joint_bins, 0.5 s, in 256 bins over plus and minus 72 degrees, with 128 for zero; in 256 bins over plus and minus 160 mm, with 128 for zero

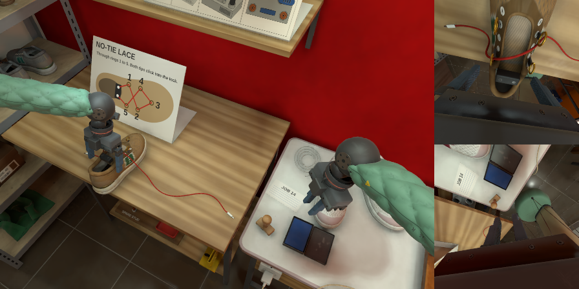R joints 106 81 -114 122 -78 78 102, 570 -431 196, -11 24 -97, -90 -44 0, 24. L joints 99 47 -119 114 100 -78 48, 626 222 97, -29 7 -95, -24 -97 0, 110. Torso joints 665. Base. Camera 151 -287 928, 60 16 -79, 24 -97 -1

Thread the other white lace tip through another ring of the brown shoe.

128 128 128 128 128 128 128 57 133 128 129 127 133 125 127 255 126 128 128 128
